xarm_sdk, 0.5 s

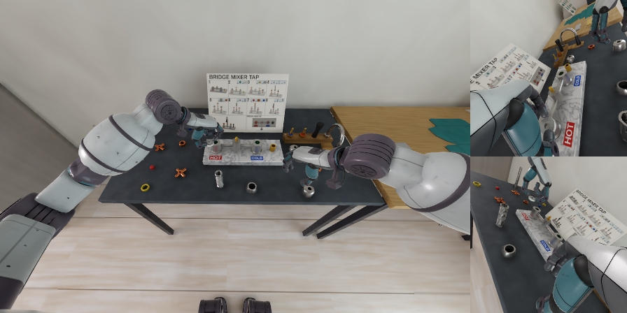R 524 -226 898, 1 0 -100, 83 55 1, 56, tips 22 20 153, 34 96 154, 9 96 154. L 675 120 908, 1 -2 -100, -63 78 -2, 14, tips 24 -33 134, 26 -81 136, 8 -55 79. Base. Head 1 52. Camera 204 1 1407, 62 1 -78, 2 -100 0
right.set_servo_cartesian([524.3, -226.3, 898.2, 179.6, 0.4, 123.6])
right.set_gripper_position(398)
right.move_thumb(21.6, 20.0, 153.5)
right.move_index(33.6, 96.1, 154.5)
right.move_middle(9.2, 96.3, 154.3)
left.set_servo_cartesian([675.2, 119.7, 907.8, -178.8, 0.1, -141.2])
left.set_gripper_position(101)
left.move_thumb(24.4, -33.3, 133.5)
left.move_index(26.1, -80.9, 135.5)
left.move_middle(8.5, -54.9, 79.2)
base.move(0.0, 0.0, 0.0)
head.move(1.0, 51.6)

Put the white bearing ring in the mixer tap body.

right.set_servo_cartesian([524.3, -226.3, 898.5, 179.5, 0.3, 123.6])
right.set_gripper_position(396)
right.move_thumb(21.7, 20.1, 153.5)
right.move_index(33.6, 96.3, 154.5)
right.move_middle(9.1, 97.0, 154.5)
left.set_servo_cartesian([715.9, 16.9, 928.9, -178.5, 0.3, -141.2])
left.set_gripper_position(0)
left.move_thumb(24.2, -36.5, 131.9)
left.move_index(26.8, -75.6, 133.5)
base.move(0.1, -0.1, 0.0)
